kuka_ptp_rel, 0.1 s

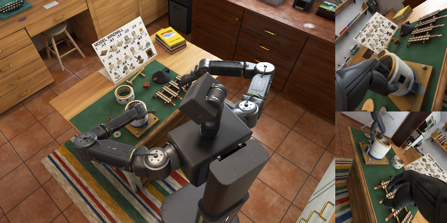R joints 77 64 -85 111 85 -49 -4, 501 -199 162, 0 0 -100, 65 76 0, 23, tips 12 21 105, 20 57 106, 5 58 106, -8 34 55, -18 33 49. L joints 83 46 -100 120 40 -67 74, 496 108 128, 3 2 -100, -97 22 -2, 5, tips 13 -27 105, 17 -47 106, 3 -44 105, -11 -46 103, -23 -61 92. Torso joints 687. Base. Camera -295 353 1226, 53 -29 -80, -51 -86 -3

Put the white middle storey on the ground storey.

R: GRIP(23.4)
L: PTP_REL {A1 0.06, A2 -0.07, A3 0.05, A4 0.04, A5 0.08, A6 -0.11, A7 0.03}
L: GRIP(7.4)
L: SET_middle({middle_x 0.0, middle_y -0.9, middle_z 0.2})
L: SET_ring({ring_x 0.0, ring_y -0.9, ring_z -0.2})
L: SET_little({little_x 0.0, little_y -1.0, little_z 0.0})
